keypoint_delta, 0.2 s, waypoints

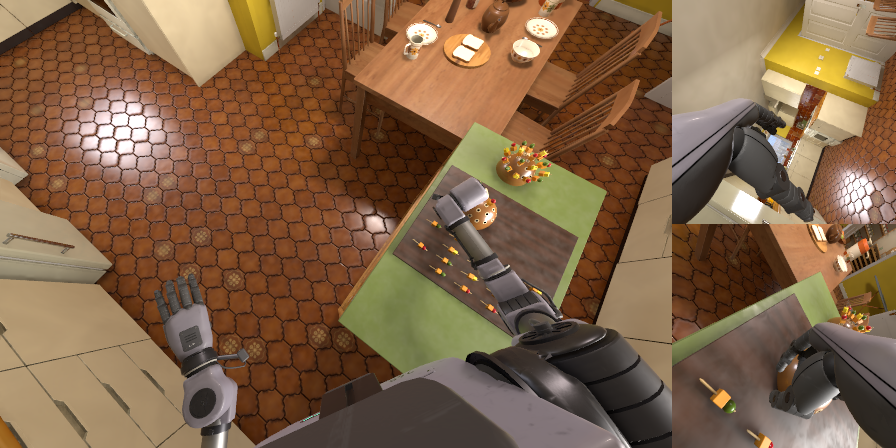R 434 765 305, 18 93 -32, 45 21 87, 14, tips 15 26 124, 22 67 125, 5 44 74, -11 40 66, -27 38 59. L -355 580 -4, -63 61 49, -1 62 -78, 96, tips 15 12 123, 26 -105 124, 5 -106 125, -16 -106 122, -40 -102 103. Base. Camera 840, 0 95 31, 100 0 0

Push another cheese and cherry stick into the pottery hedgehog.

R498500472468510516473508514t500500500i500500500m500500500r500500500l500500500 L500500500m500500500 B500500500
